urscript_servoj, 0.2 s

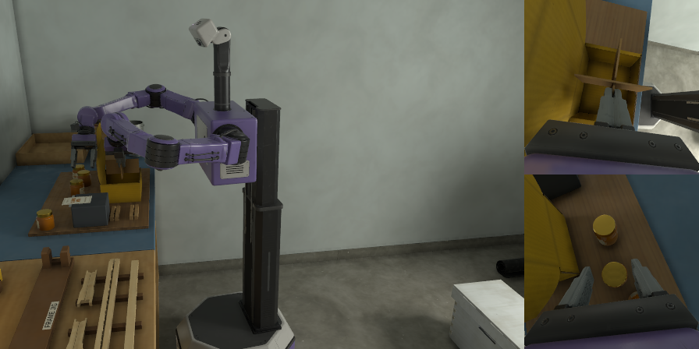R joints 110 56 65 91 110 67 -71, 576 -208 100, 15 55 -82, 96 -27 -1, 65. L joints 100 35 89 108 93 73 -45, 430 -39 152, -6 -53 -84, -99 10 1, 3. Torso joints 713. Base. Camera 463 1765 741, -29 -89 -34, -95 30 2
servoj([1.9130, 0.9828, 1.1287, 1.5948, 1.9198, 1.1685, -1.2345]) # right
rq_move(79) # right
servoj([1.7511, 0.6029, 1.5492, 1.8927, 1.6196, 1.2689, -0.7880]) # left
rq_move(247) # left
set_torso([0.713])
set_base([0.000, 0.000, 0.0000])

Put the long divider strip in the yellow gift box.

servoj([1.7457, 0.5870, 1.5481, 1.8829, 1.6131, 1.2542, -0.7763]) # left
rq_move(239) # left
set_base([0.000, 0.000, 0.0003])
